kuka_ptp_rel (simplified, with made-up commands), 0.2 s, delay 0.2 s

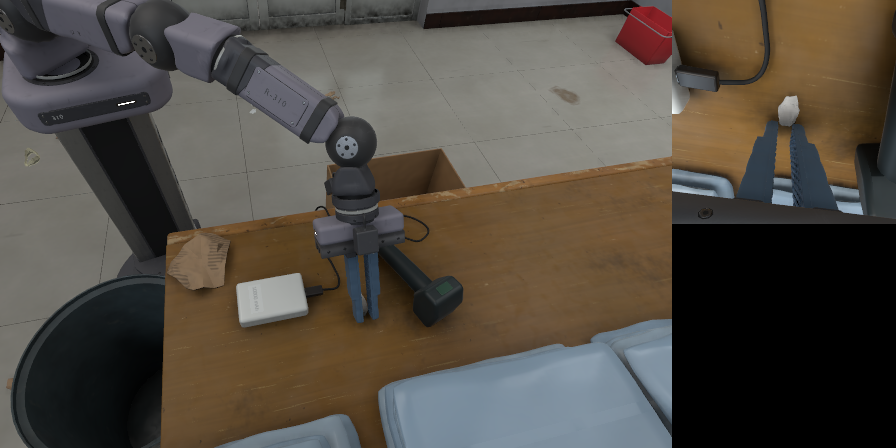R joints -39 78 32 -31 52 64, 667 346 767, 53 -9 -84, 17 99 0, 14. Torso joints 726. Camera 890 161 1357, -54 29 -79, 42 91 4

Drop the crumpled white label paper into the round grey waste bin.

PTP_REL {A1 -0.27, A2 -1.51, A3 1.33, A4 4.55, A5 2.61, A6 -2.03}
